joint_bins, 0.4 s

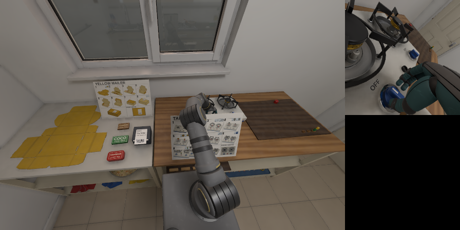R joints -15 61 -40 73 -6 48 88, 566 -191 91, 0 -3 -100, 0 -100 3, 26, tips 13 20 104, 20 58 106, 5 59 105. Torso joints 584. Base. Head -6 49. Camera 18 151 754, 66 -7 -75, -10 -100 0

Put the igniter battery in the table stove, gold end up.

128 113 124 131 126 137 119 88 128 127 128 128 129 128 128 129 128 128 128 128 128 128 128
